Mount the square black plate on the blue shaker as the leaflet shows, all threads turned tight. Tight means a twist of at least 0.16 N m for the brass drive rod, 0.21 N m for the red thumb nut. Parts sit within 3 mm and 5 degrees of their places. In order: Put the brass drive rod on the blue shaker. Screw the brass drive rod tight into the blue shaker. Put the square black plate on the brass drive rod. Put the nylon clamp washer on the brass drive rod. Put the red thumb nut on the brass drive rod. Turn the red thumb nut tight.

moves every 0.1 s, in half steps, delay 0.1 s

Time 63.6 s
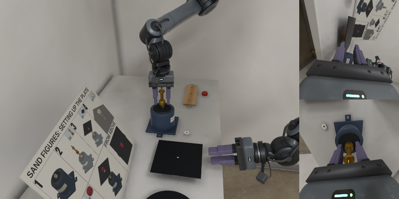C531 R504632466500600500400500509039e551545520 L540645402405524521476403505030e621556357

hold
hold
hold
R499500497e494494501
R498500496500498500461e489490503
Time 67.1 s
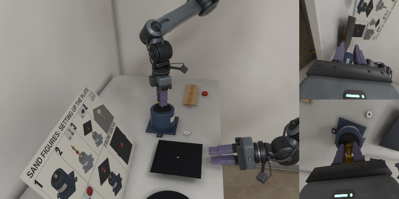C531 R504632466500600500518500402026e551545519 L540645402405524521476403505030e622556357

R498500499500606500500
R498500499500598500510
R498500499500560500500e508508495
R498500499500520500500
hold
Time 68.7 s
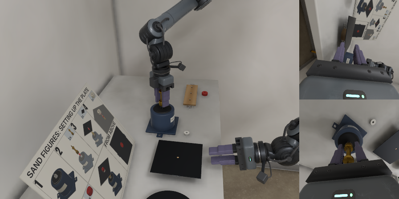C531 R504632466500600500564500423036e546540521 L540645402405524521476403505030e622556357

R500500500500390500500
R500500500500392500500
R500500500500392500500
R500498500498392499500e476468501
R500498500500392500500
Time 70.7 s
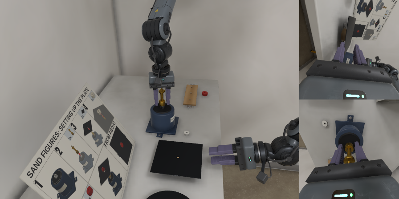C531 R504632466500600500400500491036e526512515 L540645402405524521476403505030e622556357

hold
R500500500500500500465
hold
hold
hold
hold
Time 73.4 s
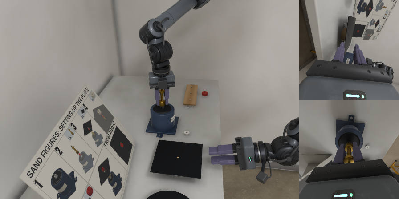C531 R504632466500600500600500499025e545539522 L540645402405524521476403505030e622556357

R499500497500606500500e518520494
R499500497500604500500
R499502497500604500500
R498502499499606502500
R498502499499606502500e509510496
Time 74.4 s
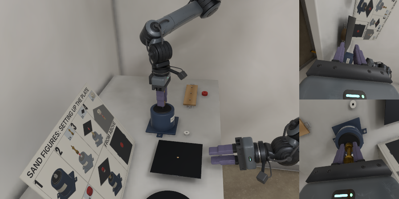C531 R504632466500600500462500407025e552547518 L540645402405524521476403505030e622556357

hold
hold
hold
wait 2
R500498500500454500500
R500498500500406500500
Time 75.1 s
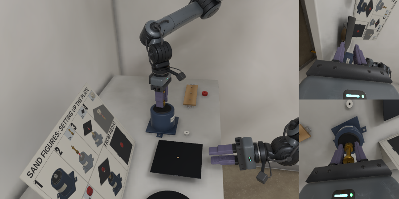C531 R503633466500600500458500409035e553548518 L540645402405524521476403505030e622556357

R499500502499392502500e476472516
R500500500500392500500
R500500500500392500500
R501500498500392500500
R502500501500392500500
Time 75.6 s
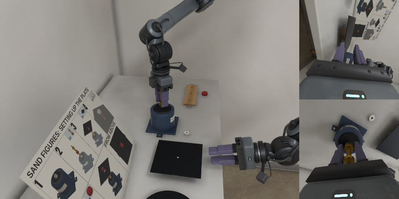C531 R503632466500600500552500414035e547541521 L540645402405524521476403505030e622556357

R500500500500392500500
R500500500500392500500
R500498500500392500500e475468503
R500498500500392500500
R498500499500392500500
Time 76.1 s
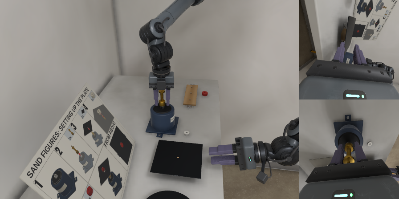C531 R504633466500600500600500502035e541534522 L540645402405524521476403505030e622556357

R500500500500392500500
R500500500500390500500
R500500500500392500500
R500500500500392500500e475466491
R500498500500392500500
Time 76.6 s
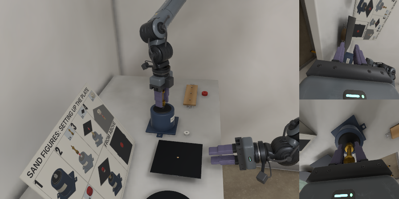C531 R504633466500600500549500587035e536526522 L540645402405524521476403505030e622556357

R500498500500392500500
R500500500498392499500
R500500500500392500500
R500500500500392500500
R500500500500392500500
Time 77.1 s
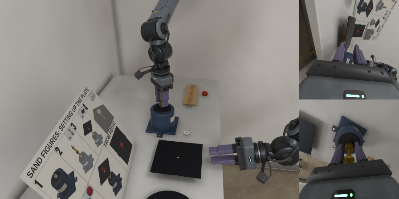C531 R504632466500600500449500586035e529517519 L540645402405524521476403505030e621556357

R500500500500392500500
R500500500500392500500e489484488
R500500500500392500500e500500500
R501500503500400500500e504506505
R499500502500438500500
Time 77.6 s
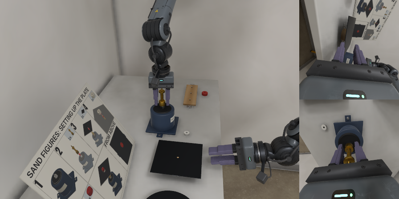C531 R504633466500600500400500499035e526512515 L540645402405524521476403505030e622556357

R498500499500478500500
hold
R500500500500502500465
hold
hold
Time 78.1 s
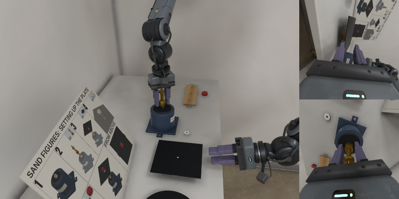C531 R503633466500600500404500471035e526512515 L540645402405524521476403505030e622556357

hold
hold
hold
hold
hold
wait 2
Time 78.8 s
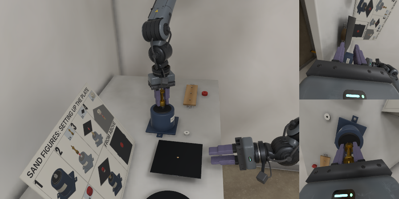C531 R504633466500600500404500472026e526512515 L540645402405524521476403505030e622556357

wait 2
R500500500500544500500
R500500500500590500500
R500500500500604500500
R500500500500604500500
R500500500500604500500
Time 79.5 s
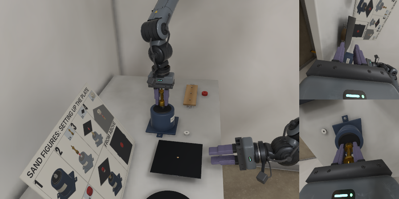C531 R504633466500600500406500535026e529517518 L540645402405524521476403505030e622556357

R500500500500604500500
R500500500500606500500
R500500500500606500500
R500500500500604500500
R501500498500604500500
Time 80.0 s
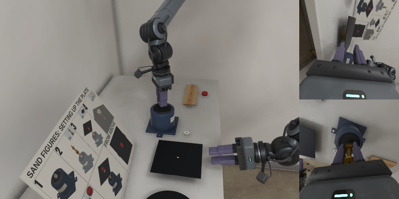C531 R504633466500600500480500598026e535526521 L540645402405524521476403505030e622556357

R501500498500606500500
R501500498500606500500
R501500498500604500500
R501500498500604500500
R501500498500604500500
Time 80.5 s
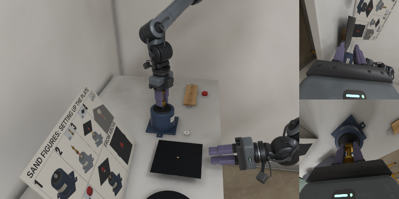C531 R504633466500600500572500569026e542534522 L540645402405524521476403505030e622556357

R499500497500604500500
R499500497500606500500e517520496
R499500497500606500500
R499500497500606500500
R499500497500604500500
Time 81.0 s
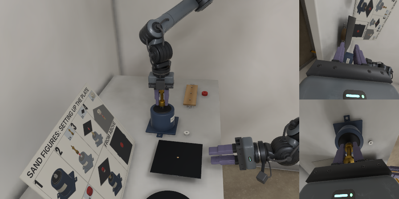C531 R504633466500600500597500475026e547541521 L540645402405524521476403505030e622556357

R499500497499604502500
R498500499499606502500
R498500499500606500500e515518491
R498500499500606500500e505506496
R498500499500606500500e500500500
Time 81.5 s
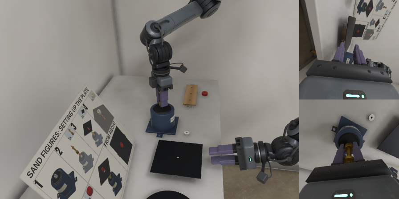C531 R504633466500600500530500405026e552547518 L540645402405524521476403505030e622556357

R498500499500598500510e500500500
R498500499500560500509
hold
R500500500500502500500
hold
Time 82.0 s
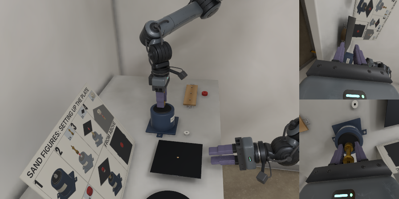C531 R503633466500600500473500404035e553548518 L540645402405524521476403505030e622556357

hold
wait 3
R500500500500454500500
R500500500500408500500
R499500502500392500500
R500500500500392500500
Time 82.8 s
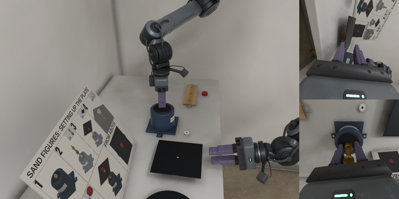C531 R504633466500600500508500400035e551546519 L540645402405524521476403505030e622556357

R501500498500392500500
R501500498500392500500e477470511
R500500500498392499500
R499498502500392500500
R500500500500392500500
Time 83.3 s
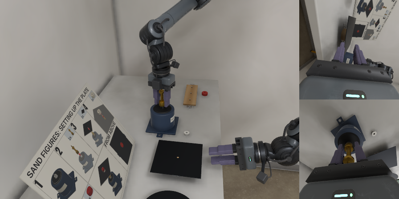C531 R504633466500600500590500457035e545539521 L540645402405524521476403505030e622556357

R500500500500392500500
R500500500500392500500
R500498500498392499500
R500498500498390499500e475466499
R500500500500392500500
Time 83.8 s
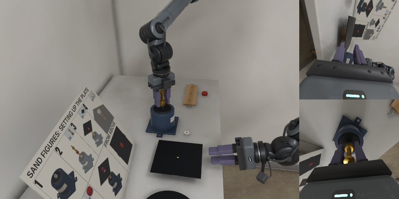C531 R504633466500600500583500556035e539531522 L540645402405524521476403505030e622556357

R498500499500392500500
R500500500500392500500
R500500500499392502500
R500500500500392500500
R500500500500392500500e473464486
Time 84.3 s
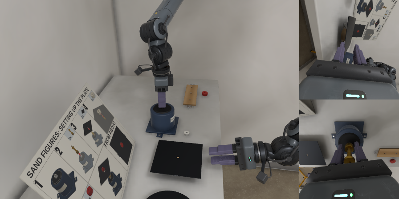C531 R504633466500600500493500600035e533523520 L540645402405524521476403505030e621556357

R500498500500392500500
R500498500500392500500
R500500500498392499500
R500500500498392499500e487480487
R500500500500392500500e496492495
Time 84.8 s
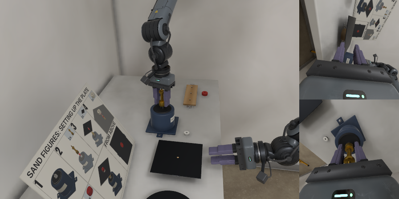C531 R504633466500600500410500544035e526514516 L540645402405524521476403505030e622556357

R500500500500392500500e496494495
R500500500500400500500
R500500500500438500500
R500500500500478500500
hold
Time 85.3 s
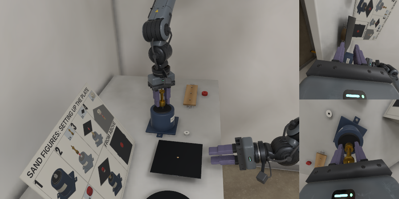C531 R504633466500600500409500458035e524510514 L540645402405524521476403505030e622556357

R500498500500500500466
hold
hold
hold
hold
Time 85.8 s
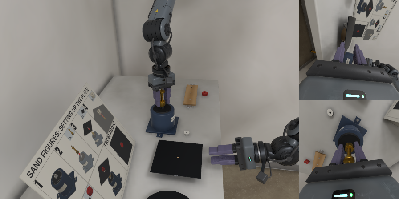C531 R504633466500600500410500456026e524510514 L540645402405524521476403505030e622556357

hold
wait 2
R500502500500546500500
R500502500500590500500
R500502500500604500500
R500502500500606500500
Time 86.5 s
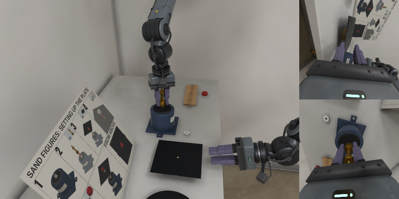C531 R504633466500600500401500488026e526513516 L540645402405524521476403505030e622556357

R500502500500608500500
R500502500500606500500
R500502500500606500500
R500502500500606500500
R500502500500606500500
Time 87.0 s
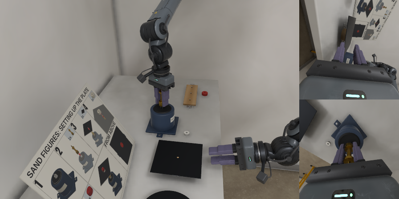C531 R503633466500600500438500578026e532522520 L540645402405524521476403505030e622556357

R500502500500606500500
R501502498500604500500
R501502498500604500500
R501502498500606500500
R501502498500606500500e517524499
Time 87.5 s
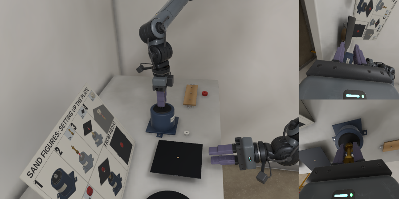C531 R503633466500600500534500594026e539531522 L540645402405524521476403505030e622556357

R501502498500606500500
R501502498500604500500
R499502497500604500500
R499502497500604500500
R499502497500606500500
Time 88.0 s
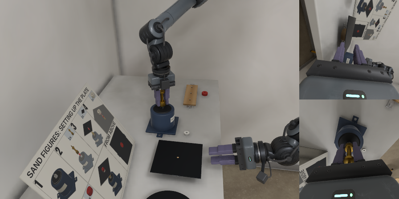C531 R504633466500600500598500521026e545538522 L540645402405524521476403505030e622556357

R499502497500606500500
R499502497500604500500
R499502497500604500500
R499502497500606500500
R498502499499606502500
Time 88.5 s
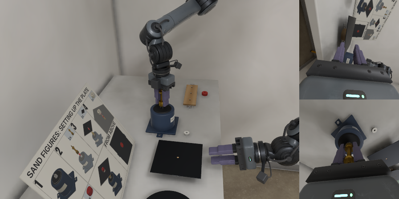C531 R504633466500600500570500428026e551545519 L540645402405524521476403505030e622556357

R498502499499604502500e518518490
R498502499500598500510e503504495
R498502499500562500500
hold
hold
